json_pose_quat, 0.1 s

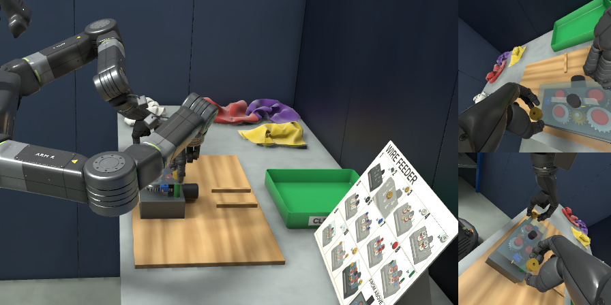R 514 -47 126, 0 0 -100, -7 100 0, 32, tips 15 23 124, 23 69 126, 6 70 125, -10 41 66, -22 39 59. L 444 114 125, 0 -1 -100, -81 -58 0, 31, tips 15 -24 125, 24 -70 126, 6 -70 125, -10 -40 66, -22 -39 59. Base. Camera 340 -1445 762, 19 91 -38, 98 -18 8
{"right": {"position": [0.514, -0.047, 0.126], "rotation": [0.002, 0.037, -0.999, 0.000], "gripper": 0.032, "thumb": [0.015, 0.023, 0.124], "index": [0.023, 0.069, 0.126], "middle": [0.006, 0.070, 0.125], "ring": [-0.010, 0.041, 0.066], "little": [-0.022, 0.039, 0.059]}, "left": {"position": [0.444, 0.114, 0.125], "rotation": [0.003, 0.889, -0.458, 0.002], "gripper": 0.031, "thumb": [0.015, -0.024, 0.125], "index": [0.024, -0.070, 0.126], "middle": [0.006, -0.070, 0.125], "ring": [-0.010, -0.040, 0.066], "little": [-0.022, -0.039, 0.059]}, "base": [0.000, 0.000, 0.000]}

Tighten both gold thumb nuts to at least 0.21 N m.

{"right": {"rotation": [0.001, 0.236, -0.972, -0.003], "gripper": 0.022, "thumb": [0.015, 0.028, 0.124], "index": [0.023, 0.062, 0.126], "middle": [0.006, 0.065, 0.125], "little": [-0.021, 0.039, 0.059]}, "left": {"rotation": [-0.001, 0.963, -0.271, -0.001], "gripper": 0.020, "thumb": [0.015, -0.030, 0.125], "index": [0.024, -0.063, 0.126], "middle": [0.006, -0.065, 0.125], "little": [-0.021, -0.039, 0.059]}}
